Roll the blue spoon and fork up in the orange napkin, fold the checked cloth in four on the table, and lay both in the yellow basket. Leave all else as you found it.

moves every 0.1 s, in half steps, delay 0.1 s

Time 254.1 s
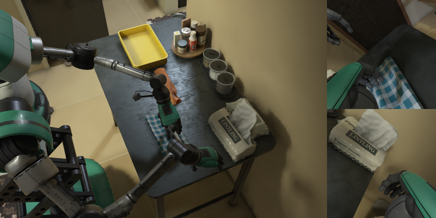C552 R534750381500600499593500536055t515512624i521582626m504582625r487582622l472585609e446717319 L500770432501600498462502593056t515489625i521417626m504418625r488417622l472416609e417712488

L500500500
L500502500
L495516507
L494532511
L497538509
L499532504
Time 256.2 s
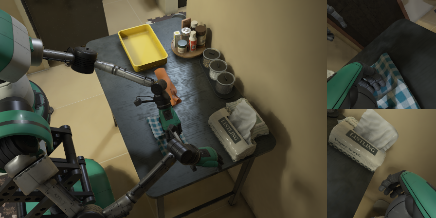C552 R534749381501600499593500536055t515512624i521582626m504582625r487582622l472585609e446717319 L501776431501600498462502593039t514485624i521431625m504431625r488431622l473432609e418714484

L502504494t501494500i500505500m500504500r500506500l500505500
L503504492t501493500i500505500m500504500r500506500l500505500
L501504492t501493500i500505500m500504500r500506500l500505500
L501504492t501493500i500506500m500504500r500506500l500505500
L501504492t501493500i500505500m500505500r500506500l500505500
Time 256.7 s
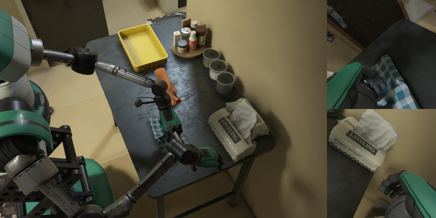C552 R534749381501600499593500536055t515512624i521582626m504582625r487582622l472585609e446717319 L501776429501600498462502593029t514480625i521437626m504436625r488440622l472439609e418714483

L502504494t501492500i500505500m500505500r500506499l500505500
L502504494t500492500i500506500m500505501r500506499l500505500
L502504494t500492499i500506499m500505500r500506500l500505500
L502504494t500492500i500506500m500505500r500505500l500505500e505494498
L501504496t500492500i500506500m500506500r500505500l500504500
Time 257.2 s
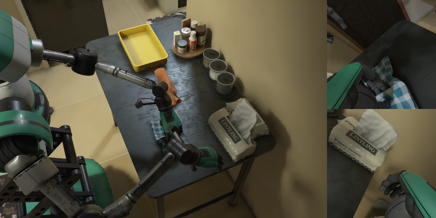C552 R534749381501600499593500536055t515512624i521582626m504582625r487582622l472585609e446717319 L502776428501600498462502593013t515472625i521445626m504443626r488448622l472447609e419714481

Li500505500m500505500
L498496499t500492499i500506498m500506499
L497488501t500495499m500506499
L499478502t501490498i499505499m500502499
L501468504t502483495i499506498m501504498
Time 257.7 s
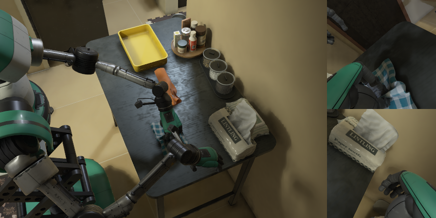C552 R534750381500600499593500536055t515512624i521582626m504582625r487582622l472585609e446717319 L502775427501600498462502593002t514468626i521452625m504450626r488453622l472451609e419713482

L497460508t502478493i499508496m501505497
L495458509i499510496
L495470507
hold
hold
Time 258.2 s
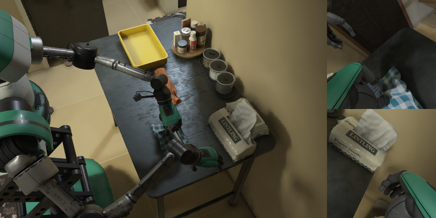C552 R534749381501600499593500536055t515512624i521582626m504582625r487582622l472585609e446717319 L501766429501600498462502593001t515465625i521450626m504449626r488453622l472451609e419710486

hold
L500500500
hold
L499490502502500501500
L498466506504500501500
L496442511508500503500
L492430516509500503500
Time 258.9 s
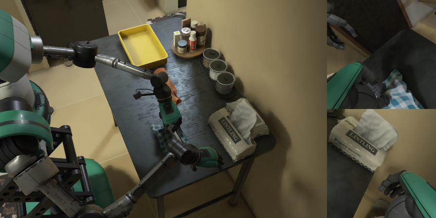C552 R534750381500600499593500536055t515512624i521582626m504582625r487582622l472585609e446717319 L501762430500600500462500593001t514465625i521450626m504449626r488453622l472451609e419709487

L487428523511500506500
L485428535512500507500e504456529
L479434546517500506500
L470452559519500507500
L462470569518500509500
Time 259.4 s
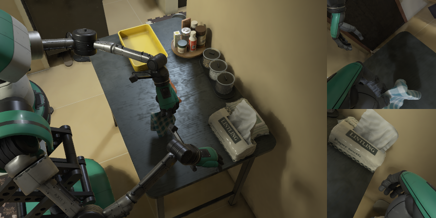C552 R534750381500600499593500536055t515512624i521582626m504582625r487582622l472585609e446717319 L497745439496599512463488592001t514465625i521450626m504449626r488453622l472451609e420700494

L456486575518500509500
L453496577516500508500
L452502578516500508500
L452502578518502509500e467486545
L452502578518502509500e465484543
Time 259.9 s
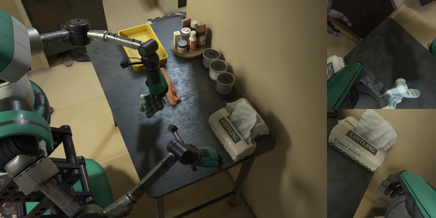C552 R534750381500600500593500536055t515512624i521582626m504582625r487582622l472585609e446717319 L485742459490596527464471589001t514465625i521450626m504449626r488453622l472451609e413696507

L453502577516500508500e464488540
L453502577516500508500e461490537
L458504570516500508500
L477500541
L491500512
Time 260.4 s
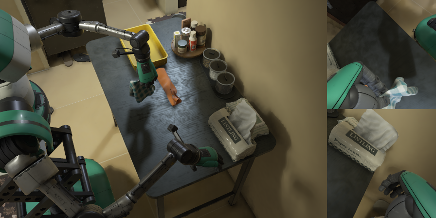C552 R534749381501600499593500536055t515512624i521582626m504582625r487582622l472585609e446717319 L474743479485590540467457584001t514465625i521450626m504449626r488453622l472451609e403693517

hold
hold
hold
hold
hold
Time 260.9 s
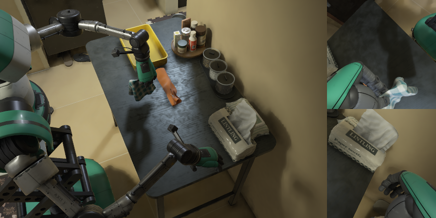C552 R534750381500600499593500536055t515512624i521582626m504582625r487582622l472585609e446717319 L474743479484590541467457584001t514465625i521450626m504449626r488453622l472451609e403693518

hold
hold
hold
hold
hold
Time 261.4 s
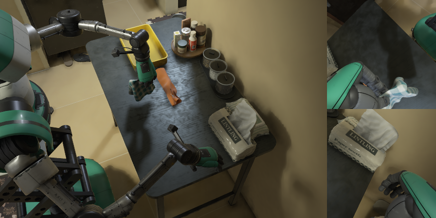C552 R534750381500600499593500536055t515512624i521582626m504582625r487582622l472585609e446717319 L474743479484590541467457584001t514465625i521450626m504449626r488453622l472451609e403693518

hold
hold
hold
hold
hold
